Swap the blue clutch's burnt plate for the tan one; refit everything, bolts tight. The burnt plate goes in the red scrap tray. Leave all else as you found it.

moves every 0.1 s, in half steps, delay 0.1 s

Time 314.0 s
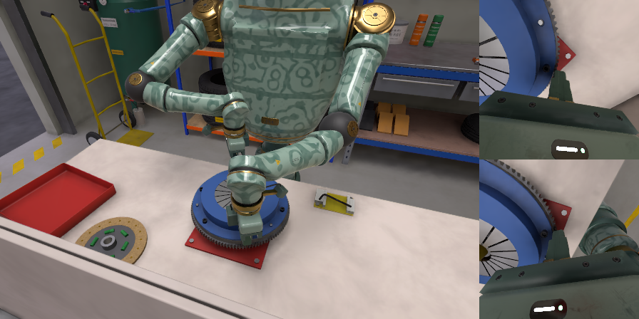C537 R502640427500600500482500598000e431576445 L508641353500600500518500402000e567585395

L500500500
R504500500 L496502500
R506502499 L495504502
R499502487 L502502514
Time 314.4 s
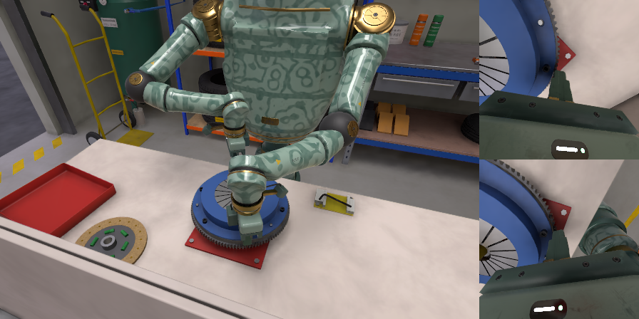C537 R502640427500600500482500598000e432576445 L508642353500600500518500402000e567585395

R487500475 L514500527500502500500
R468500477 L533500525
R458498490 L541500513
R492500506 L502500495
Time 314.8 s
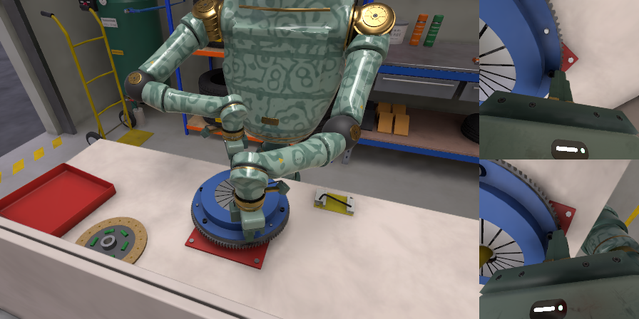C537 R500640425501600501482499598000e430575445 L511642356500600499517499402000e571589397

R537500523 L458500479
R535500509 L465498491
R501500482 L501498517
R469498479 L534500522
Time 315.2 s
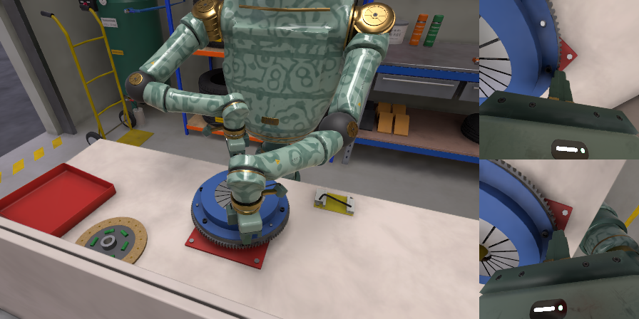C537 R502640426500600500482500598000e432576444 L508642355500600500517500401000e567586396

R458498490 L541500513
R492498508 L500500496
R538498522 L457500478
R535500509 L465498490
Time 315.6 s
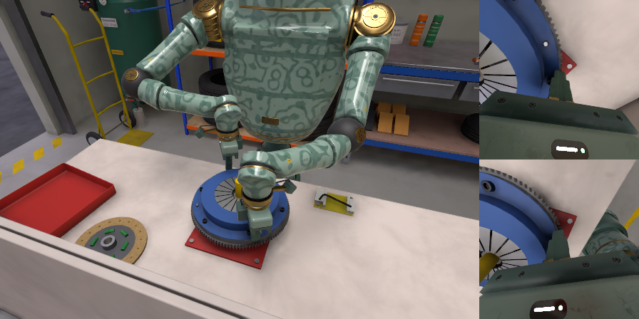C537 R498640425500600500482500598000e429574447 L513642356500600500517500402000e572590397

R501500482 L499498518
R469498479 L533500525
R458498490 L541498513
R492498506 L500500496
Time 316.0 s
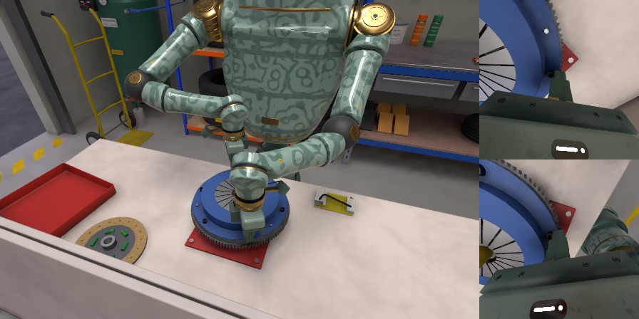C537 R500640425500600501482499598000e430575445 L511642356500600499517499402000e571590397

R538500522 L457500478
R535500509 L465498490
R500500485e504504500 L500498515
R470498481 L532498523
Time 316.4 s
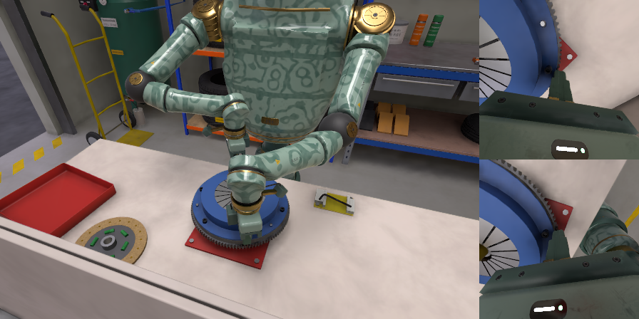C537 R502640426500600500482500598000e432575444 L508642355500600500517500401000e567586396

R458498490 L542500512
R495500509 L499500494
R539500524 L456500476
R535500509 L465498491
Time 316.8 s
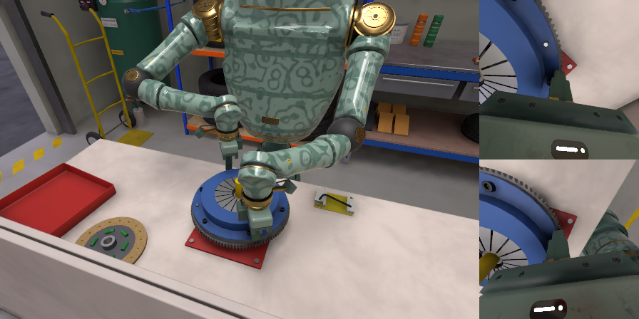C537 R498640425500600500482500598000e429575447 L512642356500600500517500402000e572590397

R501498482 L501498517
R469498479 L532498523
R452498491500508500500 L548500514500494500500
R462496508498548501500 L543500498502462499500
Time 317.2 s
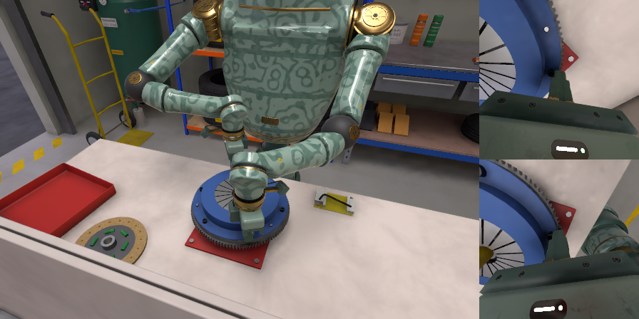C537 R499640424500600501482499598000e430575446 L510642356499600499517499402000e571589397

R487496530498592501500 L523498479502426499500
R509496531498614501500 L495494474502408499500
R519500518500618500526 L477498482500404500526
R523500503500618500500 L472498497500404500500
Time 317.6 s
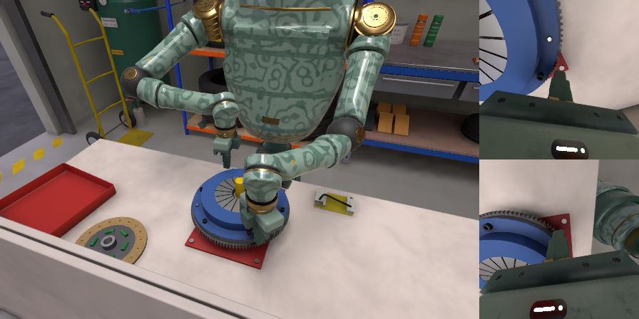C537 R495639428500600500537501593000e427574450 L515641353500600500559500419000e572590397

R523498492500616500500 L481498511500404500500
R515498480500618500500 L488500523498404501500e487514519
R509500472499610498500 L491500528498412501500
R505500472499570498500 L494500527500444500500
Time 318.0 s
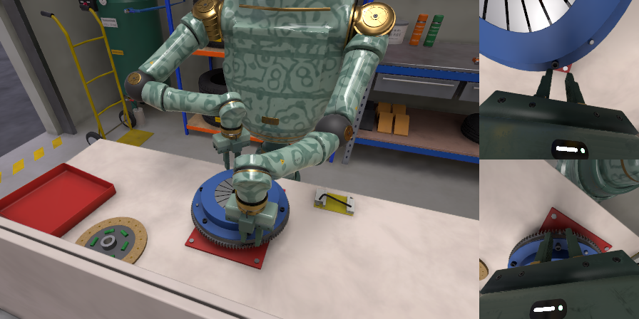C537 R499640426499600500595501532026e430576447 L511641355500600500597500477026e566590400

R504498479 L497500523500478500500
R501498488500504500500 L499500513
R500498496500500500474 L501498506500502500474
L501498502500502500500
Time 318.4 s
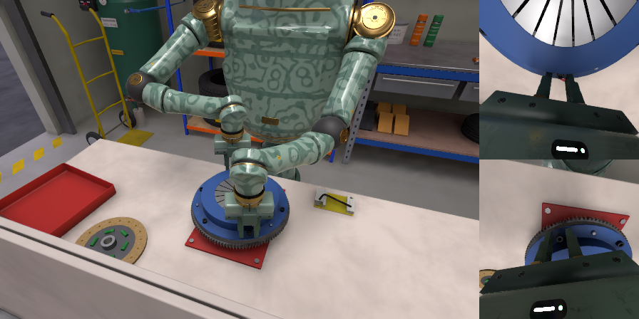C537 R500639422500600500600500502026e432576445 L510641359500600500600500502026e565593404

hold
hold
R501500502500494500500 L498500501500494500500
R498500501500464500500 L498500501500464500500
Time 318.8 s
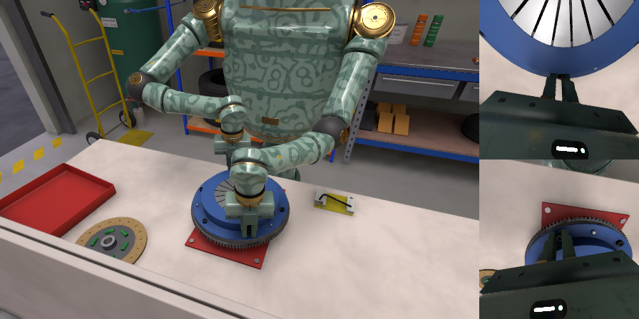C537 R500639422500600500600500502012e432576445 L510641359500600500600500502012e566593404

R498500501500436500500 L500498500499436503500
R498494501500450500500e499500503 L499492503499448503500
R498488501500480500500 L499486503
hold
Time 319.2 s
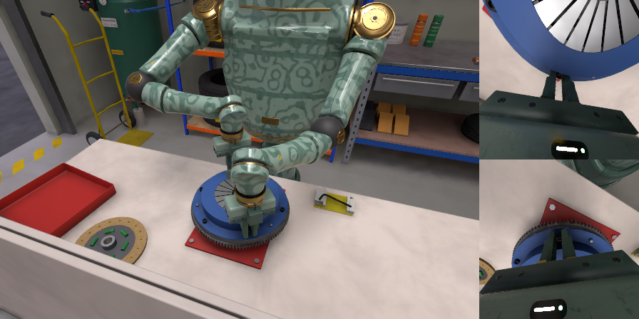C537 R500639421500600500594500533012e431576445 L510641359500600500595500532012e564594406

R501494502
hold
hold
R490492511500504500500 L510490489
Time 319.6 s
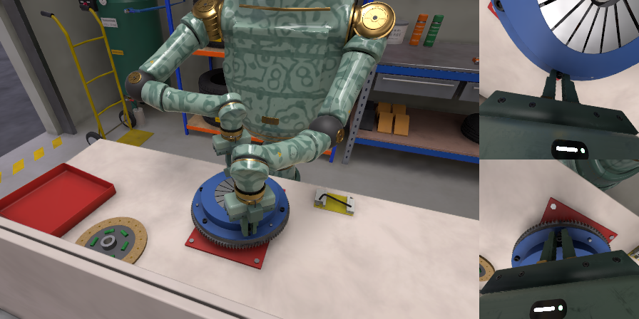C537 R500638422500600500594500534012e431575445 L510639359500600500594500534012e564594406

R475486528500512500500 L525478478500502500500
R450498551500522500500 L551482462500508500500
R430520564500532500500 L575496453500512500500
R416546553500538500500 L593508483502516499500
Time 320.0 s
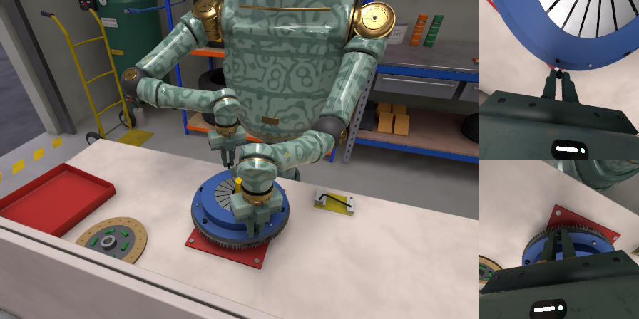C537 R494637427500600500597500526012e426574451 L515637355500600500595500532012e566594404

R415562531501538502500 L597514527499518498500e570554534
R441568515501526502500 L591520562499520498500e573564560
R474564505 L583522577502520499500
R492548501498502501500 L571528586502520499500
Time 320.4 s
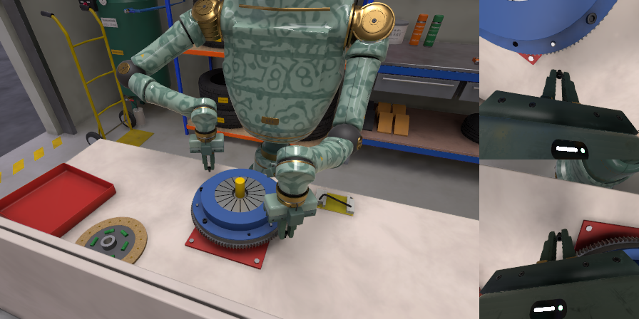C537 R478649434500600501600500501012e417575469 L535639358499600499598501519012e581604410

R498528501 L560532596501520497500
R501512502 L551538600501520497500
L541544596504518498500
L524554564
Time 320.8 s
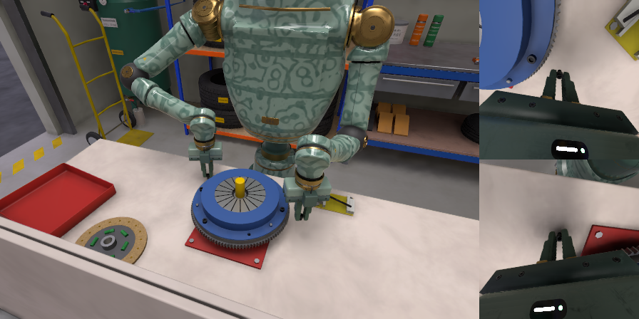C537 R477655434500600499600500500012e418578471 L548645377500600499600500505012e594613428

L510558526502504499500
L501546506
L499526503
L501510502
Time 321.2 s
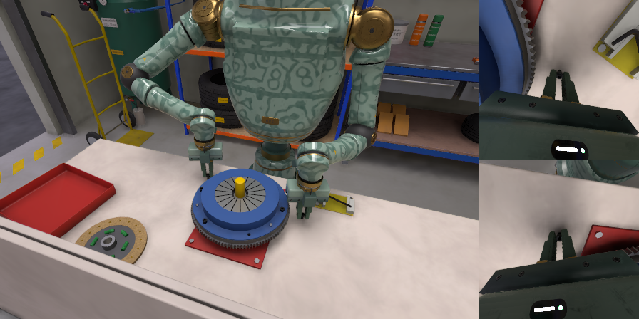C537 R477655434500600499600500500012e418578471 L551656385501600500600499500012e603614433

L501506502
hold
hold
R501502502 L501502502
R501500502502500499512 L501500502500500500512
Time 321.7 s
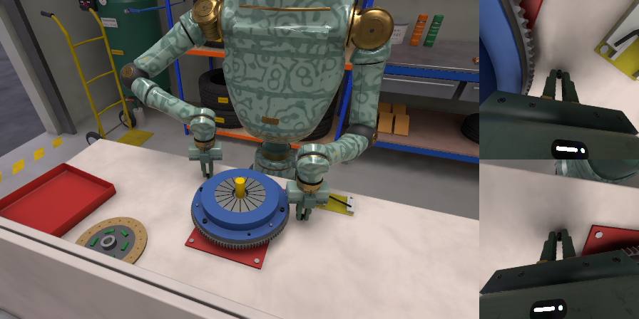C537 R477655434500600499600500500012e418578471 L551657385500600500600500500012e603614433

hold
hold
hold
R500494500 L500494500
R500476500 L499472498
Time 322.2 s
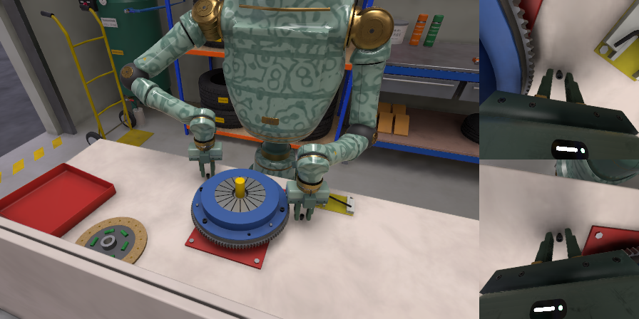C537 R477655435500600500600500500024e418578471 L551657385500600500600500500024e603614433

R498456495500502500500 L495446494500506500500
R482446469500510500500 L474432470500528500500e460492459
R462448438500518500476 L451434450500548500476e465476413
R449460415500526500500 L442456454501546497500e478466402
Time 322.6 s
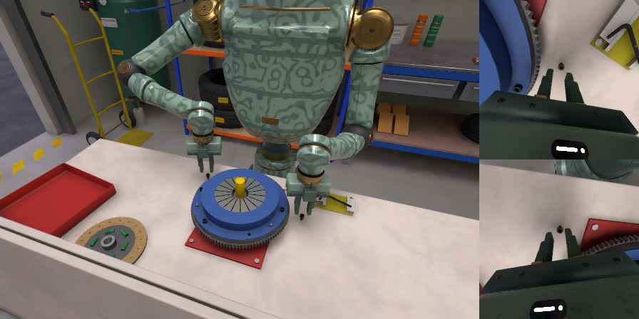C537 R475648432500600500600500497024e416574470 L549647383500600500600500492024e598614430

R449472405500530500500 L448478473501534497500e489466422
R468480403500530500500 L469492490500518500500e495480459
R488484405500528500500
R507490422500522500500
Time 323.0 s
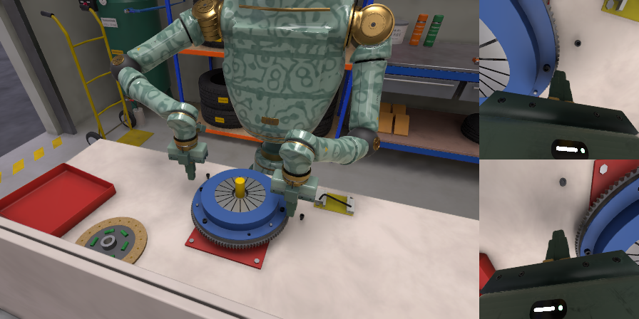C537 R466641413500600500597500477000e416568463 L539641375501600500594499466000e595608414

R515494445498514501500
R512498473
R503498492498502501500
hold
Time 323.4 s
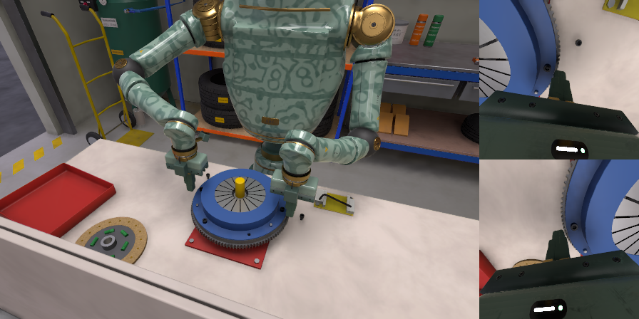C537 R469640400500600500594500466000e421569453 L539641375500600500594500466000e595608414

R501500502
hold
hold
R512500523500498500500 L500500496e503496492
R524502540 L499500494500498500500e508492483
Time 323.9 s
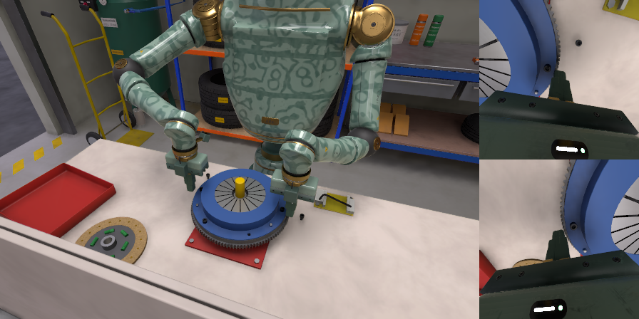C537 R469640400500600500594500466000e421569453 L539641375500600500594500466000e595608414

R526502519 L492500506e510490483
R522500486 L486500524e512490484
R504500461 L498500540e530490484
R488500459 L512500543e545486482
